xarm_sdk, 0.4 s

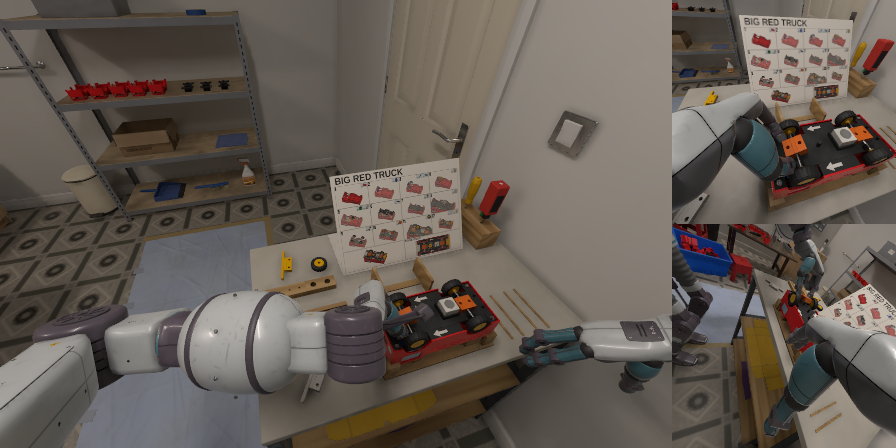R 406 -452 118, 0 0 -100, 34 94 0, 119, tips 18 -19 150, 31 140 150, 6 144 153. L 506 -122 119, 10 -54 -84, -95 -29 8, 18, tips 22 -31 153, 23 -83 154, 9 -56 79. Base. Camera 194 2 663, 76 2 -66, 2 -100 0
right.set_servo_cartesian([406.2, -451.8, 118.4, -179.9, 0.0, 160.2])
right.set_gripper_position(850)
right.move_thumb(17.7, -19.1, 149.5)
right.move_index(31.4, 139.7, 149.5)
right.move_middle(5.9, 143.5, 153.2)
left.set_servo_cartesian([506.1, -121.7, 119.0, 174.7, -32.9, -70.0])
left.set_gripper_position(127)
left.move_thumb(22.2, -31.5, 152.8)
left.move_index(22.8, -83.2, 154.3)
left.move_middle(8.8, -56.0, 78.9)
base.move(0.0, 0.0, 0.0)

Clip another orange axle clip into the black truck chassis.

right.set_servo_cartesian([406.1, -451.9, 117.8, -179.9, 0.0, 160.2])
right.move_thumb(17.8, -18.9, 150.0)
right.move_index(31.4, 141.4, 149.3)
left.set_servo_cartesian([506.0, -122.5, 123.4, 174.6, -32.8, -70.1])
left.set_gripper_position(168)
left.move_thumb(21.2, -28.0, 152.8)
left.move_index(21.8, -87.0, 154.4)
left.move_middle(8.8, -55.9, 79.2)
base.move(0.1, -0.1, 0.0)
